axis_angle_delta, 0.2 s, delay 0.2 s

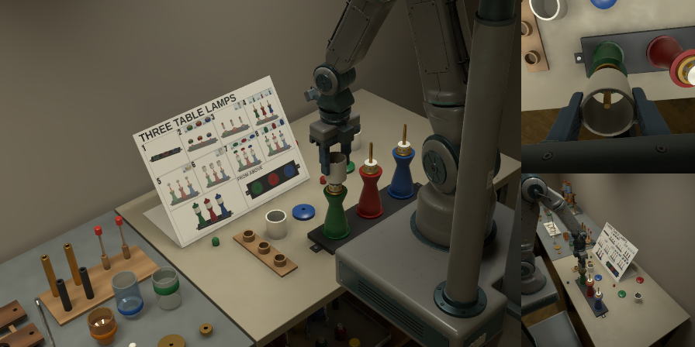R 378 17 995, 0 1 -100, -1 -100 -1, 50. Base. Camera -582 909 1899, 67 -47 -57, -62 -78 -7

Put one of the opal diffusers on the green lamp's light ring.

position: 0.1 0.0 -3.4; rotation: -0.01 -1.00 -0.09 0.2; gripper: 4.6
base: 0.0 0.0 0.0
